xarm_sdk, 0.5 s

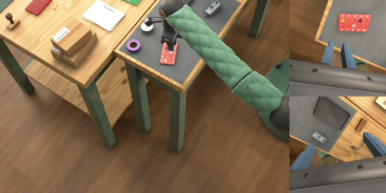R 669 -314 267, 0 0 -100, 0 -100 0, 110. L 829 63 148, 0 0 -100, -52 -85 0, 19. Camera 1009 905 1361, -3 -47 -88, -98 18 -7
right.set_servo_cartesian([668.6, -314.5, 267.3, -179.9, 0.1, -0.1])
right.set_gripper_position(850)
left.set_servo_cartesian([828.6, 62.6, 147.6, -179.9, 0.3, -31.4])
left.set_gripper_position(146)

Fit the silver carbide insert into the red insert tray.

right.set_servo_cartesian([668.9, -314.1, 267.4, -180.0, 0.0, -0.1])
left.set_servo_cartesian([824.6, 9.0, 64.3, -179.8, 0.0, -45.0])
